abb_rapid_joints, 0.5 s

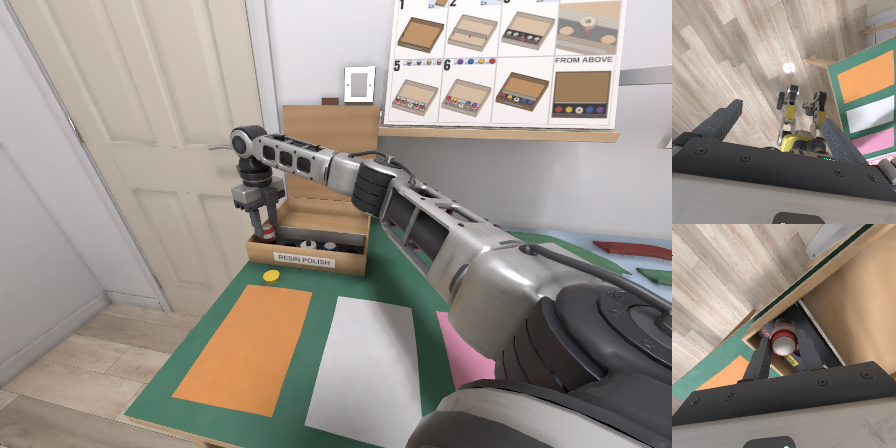R joints 92 29 -79 53 84 -100 11, 588 -256 77, 0 0 -100, 22 -98 0, 35. L joints -10 146 46 86 147 -110 35, 329 234 379, 0 0 -100, 0 -100 0, 110. Torso joints 272. Base. Head -42 30. Camera 107 -61 370, 64 -58 -50, -67 -74 0
T_ROB_R: MoveAbsJ [91.5,29.3,-79.0,53.4,83.8,-100.1,11.0], vmax, fine, tool0;
T_ROB_R: g_MoveTo 34.7;
T_ROB_L: MoveAbsJ [-9.7,145.6,45.5,85.7,147.2,-109.8,35.5], vmax, fine, tool0;
T_ROB_L: g_MoveTo 110.0;
Set_torso [272.2];
Set_base [0.0,0.0,0.0];
Set_head [-42.0,30.0];

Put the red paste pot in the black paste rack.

T_ROB_R: MoveAbsJ [90.6,29.6,-79.0,53.8,83.5,-99.3,11.0], vmax, fine, tool0;
T_ROB_R: g_MoveTo 28.8;
Set_base [-0.1,0.0,0.0];
